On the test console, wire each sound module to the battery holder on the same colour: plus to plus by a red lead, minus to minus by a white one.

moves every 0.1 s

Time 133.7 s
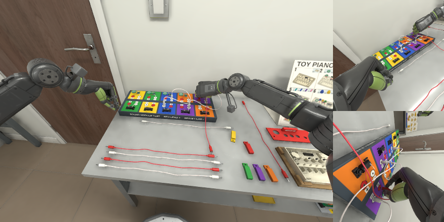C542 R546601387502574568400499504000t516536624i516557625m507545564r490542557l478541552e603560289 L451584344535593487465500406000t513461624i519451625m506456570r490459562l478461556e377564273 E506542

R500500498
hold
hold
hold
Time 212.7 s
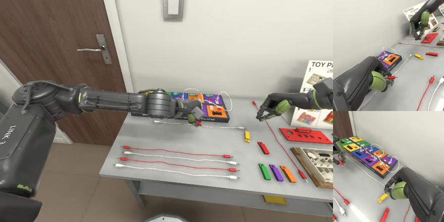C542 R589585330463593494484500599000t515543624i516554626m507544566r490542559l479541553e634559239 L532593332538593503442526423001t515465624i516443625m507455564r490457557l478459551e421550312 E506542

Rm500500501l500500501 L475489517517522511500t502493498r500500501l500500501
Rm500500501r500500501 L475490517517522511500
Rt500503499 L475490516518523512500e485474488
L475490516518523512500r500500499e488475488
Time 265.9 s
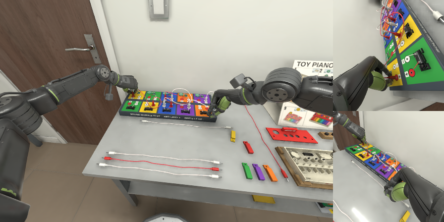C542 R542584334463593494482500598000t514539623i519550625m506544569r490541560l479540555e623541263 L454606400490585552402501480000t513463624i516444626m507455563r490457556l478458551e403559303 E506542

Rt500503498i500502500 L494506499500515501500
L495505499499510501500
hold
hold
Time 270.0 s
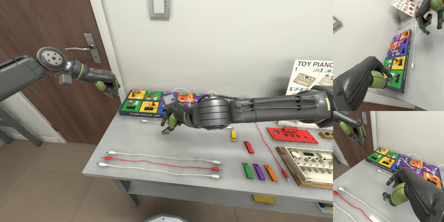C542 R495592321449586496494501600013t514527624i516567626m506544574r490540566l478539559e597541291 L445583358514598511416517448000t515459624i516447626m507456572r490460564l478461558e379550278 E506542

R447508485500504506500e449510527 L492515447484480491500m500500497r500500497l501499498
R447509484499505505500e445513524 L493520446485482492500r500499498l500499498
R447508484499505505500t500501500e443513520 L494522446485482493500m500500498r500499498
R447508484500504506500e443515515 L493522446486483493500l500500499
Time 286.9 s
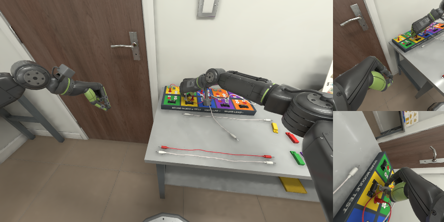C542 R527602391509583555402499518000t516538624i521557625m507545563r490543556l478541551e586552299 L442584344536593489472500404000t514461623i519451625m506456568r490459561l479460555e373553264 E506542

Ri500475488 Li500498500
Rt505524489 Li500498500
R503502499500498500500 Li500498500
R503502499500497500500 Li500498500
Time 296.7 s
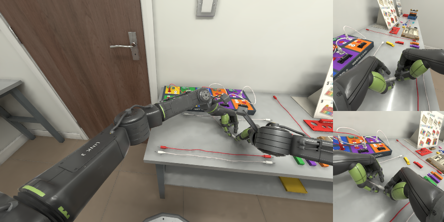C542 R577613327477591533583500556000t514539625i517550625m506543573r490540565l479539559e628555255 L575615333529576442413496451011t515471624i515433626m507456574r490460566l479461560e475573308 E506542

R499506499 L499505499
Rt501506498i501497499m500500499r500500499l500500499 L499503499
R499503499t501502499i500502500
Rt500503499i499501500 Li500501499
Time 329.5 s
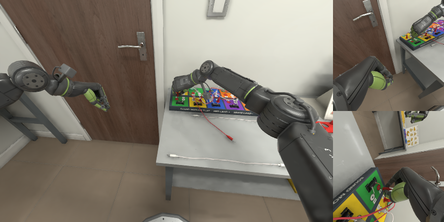C542 R515599390492584554401498489000t515536624i516557625m507544563r490543557l478541552e575558302 L442584343537593492480500402000t514462625i518450625m507456572r490459564l479460558e372553263 E506542

R500504500499500506500
R500504500
R501501500
R500501499
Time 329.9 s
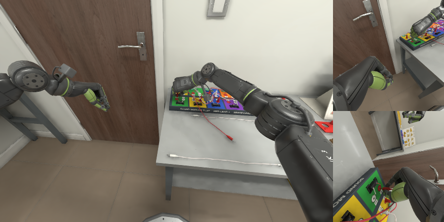C542 R515601391488584553401493490000t515536624i516557625m507544563r490543557l478541552e575560302 L442584343537593492480500402000t514462625i518450625m507456572r490459564l479460558e372553263 E506542

R500502498
R500502499
R501501499
R501501499
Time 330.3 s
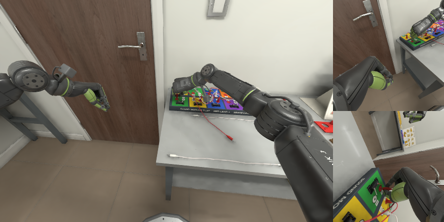C542 R515602391488584553401493489000t515536624i516557625m507544563r490543557l478541552e575561302 L442584343537593492480500402000t514462625i518450625m507456572r490459564l479460558e372553263 E506542

hold
hold
Rt501508498i501492498
Rt501510497i501490497r500500499
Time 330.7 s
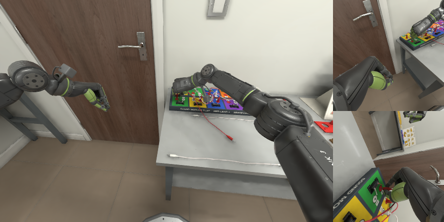C542 R515602391488584553401493489000t514536624i516557626m507544563r490543557l478541552e575561302 L442584343537593492480500402000t514462625i518450625m507456572r490459564l479460558e372553263 E506542

Rt502511497i502489496
Rt502512496i502487495l500501499
Rt502514495i502486494m500501499
Rt502515495
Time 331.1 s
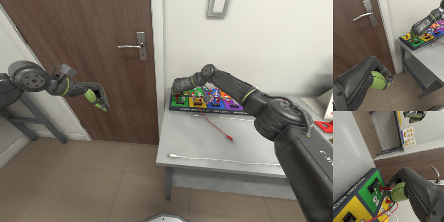C542 R515602391488584553401493489000t514536624i516557625m507545563r490543556l478542551e575561302 L442584343537593492480500402000t514462625i518450625m507456572r490459564l479460558e372553263 E506542

hold
R501499499i503486495
hold
hold
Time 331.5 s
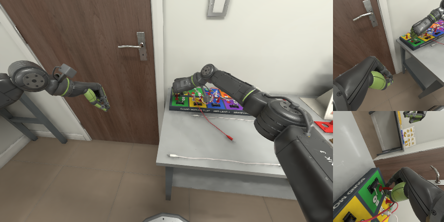C542 R515602391488584553401493489000t514537624i517557625m507545563r490543556l478542551e575561302 L442584343537593492480500402000t514462625i518450625m507456572r490459564l479460558e372553263 E506542

hold
hold
hold
hold
Rt503513495i501485494
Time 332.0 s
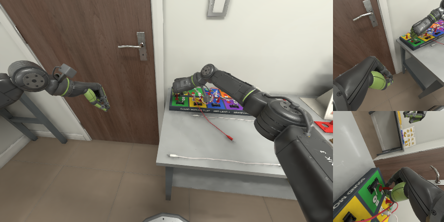C542 R515602391488584553401493489000t514537624i517557625m507545563r490543556l478542551e575561302 L442584343537593492480500402000t514462625i518450625m507456572r490459564l479460558e372553263 E506542

hold
Rt503511496i501487495
Rt503507498i501492497
Rt503505498i501494498m500500501
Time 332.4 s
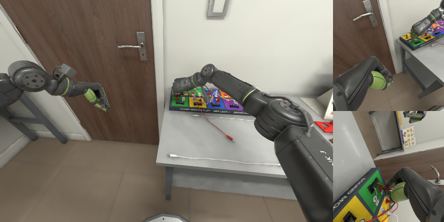C542 R515602391488584553401493490000t515536624i516557625m507545562r490543556l478542551e575561302 L442584343537593492480500402000t514462625i518450625m507456572r490459564l479460558e372553263 E506542

Rt502506498l501499501
hold
Rt501508498i501493498m500499501r500500501
R500500499500503497500t502511497i502490497
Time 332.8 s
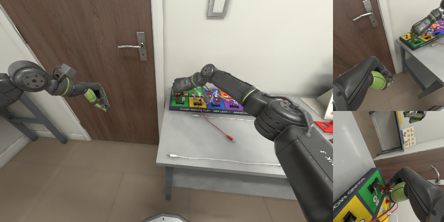C542 R515602391489584553401493490000t515536624i516557625m507545564r490543557l478541552e575561302 L442584343537593492480500402000t514462625i518450625m507456572r490459564l479460558e372553263 E506542

R499500498501506494500i502489496m499500500r499500500
R499500498501509495500t502513496i502486495l500501499
R500501499500511498500t502516494i502483493
R501502499500512500500t503519493i503481492m500500499r500501499
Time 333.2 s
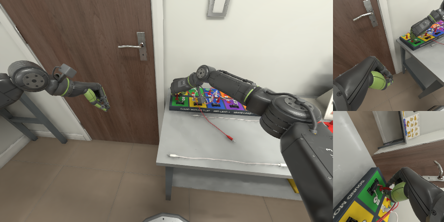C542 R515602391501584554400499504000t515537624i516557625m506545563r489543557l478542551e577558302 L442584343537593492480500402000t514462625i518450625m507456572r490459564l479460558e372553263 E506542

R501502499500512500500t504521492i504479491
R501502499500508500500t504523490i505476489
Rt504524489i505475488
hold
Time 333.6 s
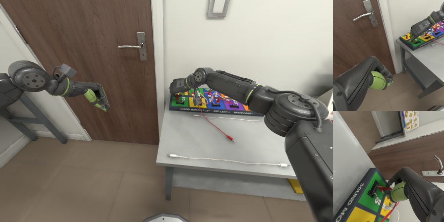C542 R515603390506584554401499513000t515538623i516557625m506545563r490543556l478542551e578555302 L442584344537593492480500402000t514462625i518450625m507456572r490459564l479460558e372553263 E506542

R502501500500500500500
hold
R502502500500504500500
R502502499500512500500
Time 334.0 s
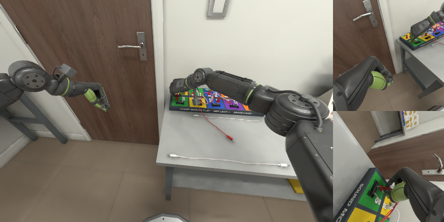C542 R515603391508584554402498518000t515538623i516557625m506545563r490543556l478542551e578555302 L442584344537593492480500402000t514462625i518450625m507456572r490459564l479460558e372553263 E506542

R502503499500517500500e496478500
R501503500500518500500
R502502500500514500500
hold
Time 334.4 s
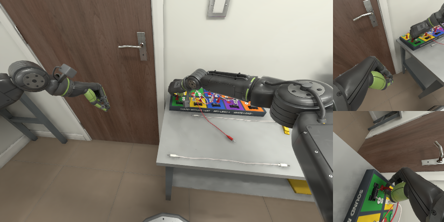C542 R515604390519584551408498538000t515538623i516557625m506545563r490543556l478542551e576546302 L442584344537593492480500402000t514462625i518450625m507456572r490459564l479460558e373553263 E506542

R503501499500502499500
R503501499500501499500
hold
hold
hold
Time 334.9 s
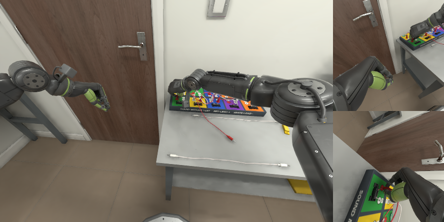C542 R515604390520584551408498539000t515538623i516557625m506545563r490543556l478542551e576545301 L442584343537593492480500402000t514462625i518450625m507456572r490459564l479460558e373553263 E506542

hold
hold
hold
hold
Rt503523490
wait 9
R503502499500495500500t502524490i505473487
R503503499499489500500t503525489i506472486
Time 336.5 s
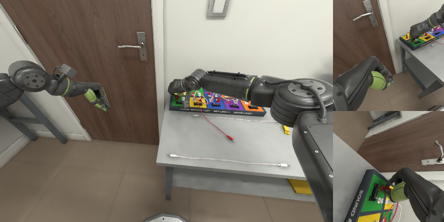C542 R515604390519584551407498537000t515538623i516557625m506545563r490543556l478542551e576546301 L442584343537593492480500402000t514462625i518450625m507456572r490459564l479460558e373553263 E506542

R504504499499485499500
R504505499499484499500
R505506499499484499500
R506507499499485500500
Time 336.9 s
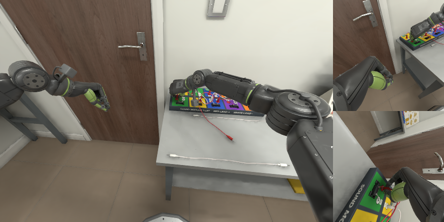C542 R515604391507584554401499515000t514538623i516557625m506545563r490543556l478542551e578555302 L442584344537593492480500402000t514462625i518450625m507456572r490459564l479460558e373553263 E506542

R505506499499490500500
R504506499
hold
hold
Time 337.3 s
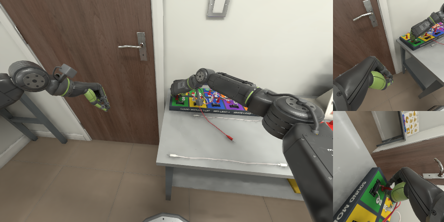C542 R515604391502584555400498507000t514538623i516557625m506545563r490543556l478542551e578558302 L442584344537593492480500402000t514462625i518450625m507456572r490459564l479460558e373553263 E506542

hold
hold
hold
hold
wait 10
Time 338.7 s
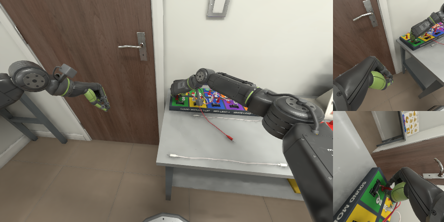C542 R515604391502584555400498507000t514538623i516557625m506545563r490543556l478542551e578558302 L442584344537593492480500402000t514462625i518450625m507456572r490459564l479460558e373553264 E506542

R505508500499493499500t505527487i506470484
R507511500499486499500t506528486i507469483
R507513500499483499500t506529486
R507515500499484499500
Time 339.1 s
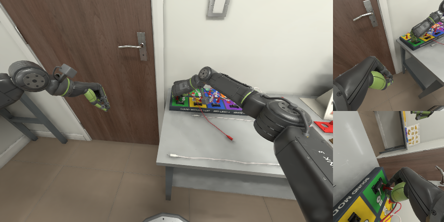C542 R516605391492584554401498488000t514538623i516557625m506545563r490543556l478542551e575562303 L442584344537593492480500402000t514462625i518450625m507456572r490459564l479460558e373553264 E506542

R507512500499490499500
R506511500499496499500
hold
hold
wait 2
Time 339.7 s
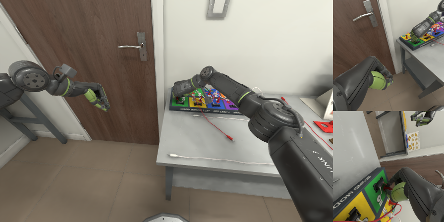C542 R516606391488584554402498482000t512539623i516557625m506545563r490543556l478542551e572563303 L442584344537593492480500402000t514462625i518450625m507456572r490459564l479460558e373553264 E506542

R504507500t505524489i505473487
R503504500t502511497i502488496
R502501499t500499500i500501500
R502496497t500497500i499502500
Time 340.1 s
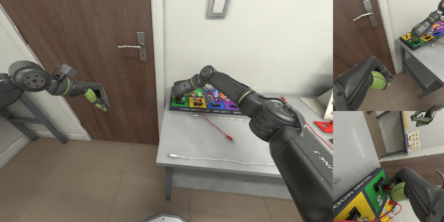C542 R516606390489584553402499482000t512538623i516560626m506545563r490543556l478542551e572562303 L442584344537593492480500402000t514462625i518450625m507456572r490459564l479460558e373553263 E506542

R503485491t501495500i500504500
R503471485t502492500i500505499m500499504r500498503l500498503e523482495
R504461481t502494501r500499503l500499503e525475493 L501498498501500500500
R504460481t502496501m500499508r500498506l501498506
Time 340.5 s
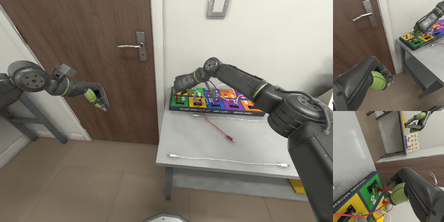C542 R517594384489584553402499482008t514531624i516565625m506544566r490542559l478541554e581556301 L442584343537593493480500402000t514462625i518450625m507456572r490459564l479460558e372553263 E506542

R502474488t501498501r500499504l501500504
R501490496m500501504r500500504l500500503
R500499499m500500502r500500502l500500502
Rm500500502r500500502
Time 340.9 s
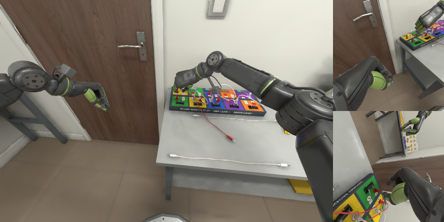C542 R517589382489584553402499482010t514529624i516566625m506543572r490541564l478540558e584552299 L442584344537593492480500402000t514462625i518450625m507456572r490459564l479460558e372553263 E506542

Rm500500502r500500502
Rm500500502r500500502l501500501
Rr500499501
Rr500499501l500499501
Rl500499501
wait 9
R513495494497511506500t501502500 L525502497499504499500i500498500
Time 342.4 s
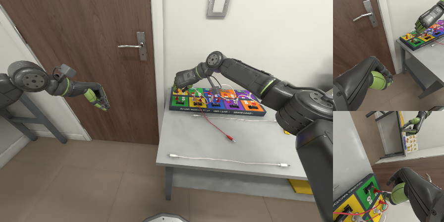C542 R517589382489584553401498483010t514529624i516566625m506543574r490540566l478539560e584552299 L443584343537593492479500402000t514462625i518450625m507456572r490459564l479460558e372553263 E506542

R525491489493523511500t501505500i500498500 L549505495498508498500t500499499i500495501e511495527
R533490486491528514500 L561506493497509497500t500506500i499489502m500500501r500500501l500500501e515492533
R531490486491527514500t500504500i500497500 L559506494497509497500t500511499i498481502m500500502
R530490486491527514500t500504500 L557507494497510497500t501511500i498483501r500500502
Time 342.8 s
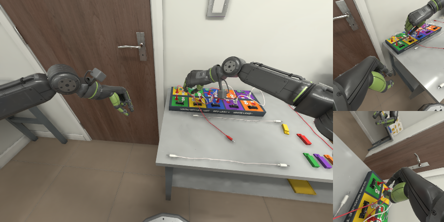C542 R530586376492589545405479524004t515534624i516563625m506543574r490540566l478539560e599550291 L467588341539590483466497406007t514469624i517438628m507457573r490459565l479460559e378551276 E506542

R529490486491528514500i500497500e529480475 L557507494498510496500t500506500i498492499l500501501
R530490486491528514500t500504500 L558507494498509496500t500502500i499499498
R531490486491528513500t500504500i500497500 L558507494498509497500e531497536
R530491485491528513500t500504500i500497500 L558506494498509497500t501499500
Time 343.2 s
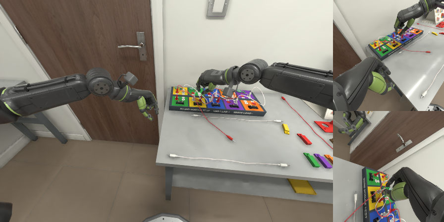C542 R543582370491593536428469562000t515539624i516560625m506543574r490540566l478539560e611540280 L492591338540588474452496412012t514473624i516435625m507456574r490459566l478461560e390550292 E506542

R529493482491528514500t500504500i500497500 L558506494498509496500i499499500
R528497478491528514500t499504500i500497500 L557508494497509496500
R527502474490528514500i500497501 L557507494497509497500t500499500e543504529
R525507468490528514500t500501500i501497501 L558507494498509497500
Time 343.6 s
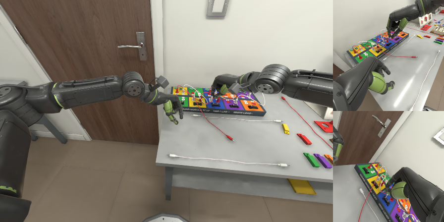C542 R555582360485595528466468589000t515543624i516557626m506543574r490540566l478539560e619535268 L517594335540584464440494420012t515472624i515434625m507456574r490459566l478461560e407552305 E506542

R523511463491528514500i500495500 L558506495498509496500
R522515459491528514500t500501499 L557507494498509496500
R521518457491528513500t501505498i501494498m500500498r500500498l501501498e518513470 L557507495498509496500e551512516
R520519456490528513500m500500497r500500497l501500497e515513471 L557507495498509496500e554512511
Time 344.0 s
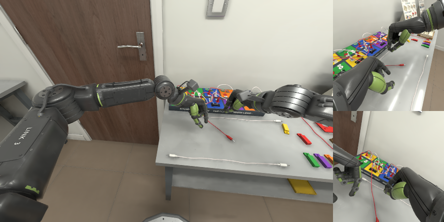C542 R564589343476594524511478597000t515542624i516554626m506543573r490540565l479539559e627542255 L542597332539580455429495429011t515471624i515434625m507456574r490459566l478461560e428557314 E506542

R520519455490528514500m500500497r500500497l501500497e513514470 L557507495498509496500
R520522455490528514500m500500497r500500497l500500498 L556510494498508496500
R519525457491526512500t500505499m500500497r500501498l500501498 L552514495498508497500
R514533469493518508500r500501498 L534524497499505498500
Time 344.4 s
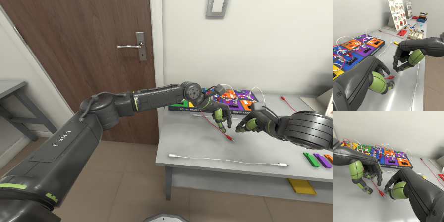C542 R572599325467591523549495587000t515543624i517554626m506543569r490540562l479540556e632548242 L565603329536577447421495439011t515471624i515434625m507456574r490459566l478461560e452565316 E506542

R507538482495510505500 L516532499500502498500
R501527492497504502500 L503523501
hold
R499500499 L498499500
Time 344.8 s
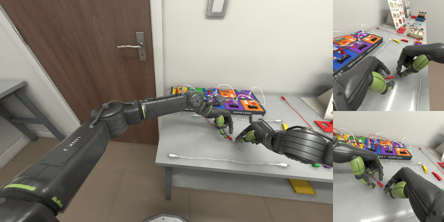C542 R573609322466591522554500584000t515543625i516554626m506543569r490541561l479540555e633552240 L567611329537576447420496440011t515471624i515434625m507456574r490459566l478461560e458571314 E506542

hold
hold
hold
R498499500t501504498i501496498
Ri501496499
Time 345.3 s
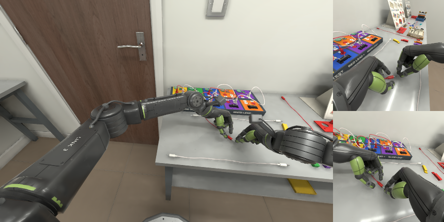C542 R573609322466591522554500584000t515543624i517554626m506543569r490541561l479540555e633552240 L567611329537577447420496440011t515471624i515434625m507456574r490459566l478461560e457571314 E506542

R498499500t500503498
Ri500496499
hold
hold
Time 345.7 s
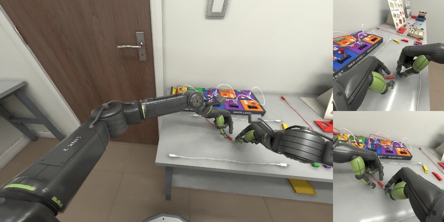C542 R573609322466591522554500584000t515542624i516554626m506543568r490541561l479540555e633552241 L567611329537577447420496440011t515471624i515434625m507456574r490459566l478461560e457571314 E506542

R498503505500501500500 L503503503500501500500
R497508509500502500500i501497499 L506508505500502500500
R497510508500502500500 L506510504500502500500
R499509503 L502509501
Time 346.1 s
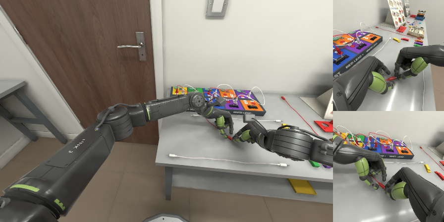C542 R572612325466591523556500583000t515542624i517554626m506543568r490541561l479540555e632552245 L570614331535577446419496442011t515471624i515434625m507456574r490459566l478461560e461574312 E506542

R499506500e499499503 L500506499
R499506498 L499505499
R499505499 L499503500
L499501500
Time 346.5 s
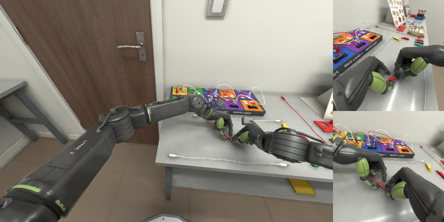C542 R572614325466591523556500583000t515543623i517554626m506543568r490541561l479540555e632552246 L570616331535577446419497442011t515471624i515434625m507456574r490459566l478461560e462575312 E506542

Lt500499500
Rt500503500i500497499 Li500500501
Lt500496500i500503500
R499501499 Li500504500
